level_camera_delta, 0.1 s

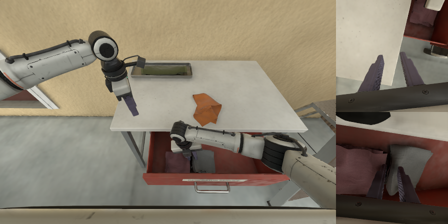R 127 673 228, 33 94 -5, 94 -33 0, 26. L -142 417 344, 11 99 0, 34 -4 -94, 39. Base. Head 0 52. Camera 1328, 0 79 62, 100 0 0

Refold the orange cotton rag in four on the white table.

R501490500501500506501 B500500500 E500501
